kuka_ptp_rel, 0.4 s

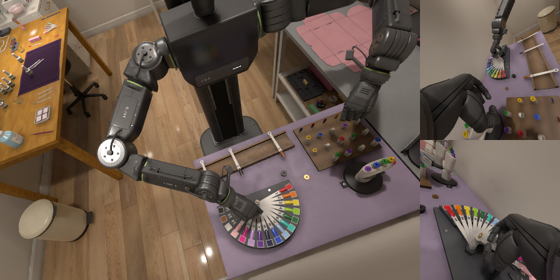R joints 67 44 -92 100 52 -30 41, 541 -68 48, 2 27 -96, 83 54 17, 0, tips 15 30 91, 16 47 93, 5 36 58, -8 35 51, -17 33 47. L joints 111 87 -109 123 105 -56 -21, 417 283 210, 0 0 -100, -59 80 0, 7, tips 14 -25 91, 15 -53 92, 6 -36 63, -8 -34 55, -18 -33 50. Torso joints 694. Base. Camera 684 -107 809, -51 -2 -86, 30 93 -20

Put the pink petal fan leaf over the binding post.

R: PTP_REL {A1 -0.48, A2 0.03, A3 -0.06, A4 -0.54, A5 0.30, A6 1.13, A7 -0.42}
L: GRIP(6.3)
